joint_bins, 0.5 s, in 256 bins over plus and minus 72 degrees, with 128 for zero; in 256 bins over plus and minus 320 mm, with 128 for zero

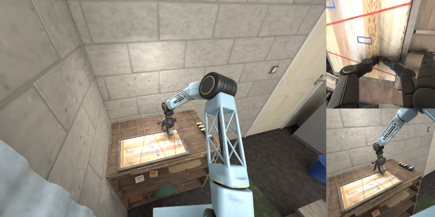R joints 10 52 29 93 -29 52 20, 734 110 52, -15 -3 -99, 97 20 -15, 14, tips 0 -21 176, 30 119 162, 0 16 177, -30 124 157. Torso joints 571. Base. Camera 26 199 885, 79 -4 -61, -5 -100 0

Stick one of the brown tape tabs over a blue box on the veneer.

129 127 129 132 124 122 131 21 128 128 128 128 127 129 128 127 128 128 127 129 128 128 128 128
